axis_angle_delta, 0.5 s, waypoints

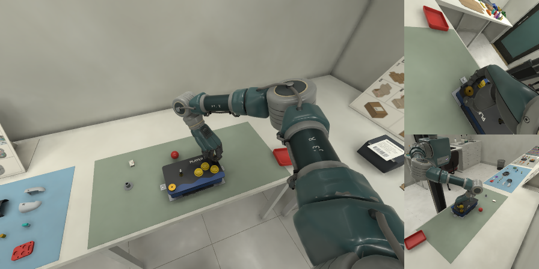R 512 -206 64, 0 0 -100, -89 -46 0, 29, tips 15 25 125, 23 69 125, 6 69 125, -10 40 66, -21 39 59. Base. Head -20 46. Camera 130 -31 608, 65 -24 -72, -34 -94 0

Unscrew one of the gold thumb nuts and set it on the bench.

position: 0.0 -0.1 -0.1; rotation: 0.00 -0.01 -1.00 68.5; gripper: 2.8; thumb: 0.0 0.0 -0.1; index: 0.0 0.0 0.0; middle: 0.0 0.0 0.0; ring: 0.0 0.0 0.0; little: 0.0 0.0 0.0
base: 0.0 0.0 0.0
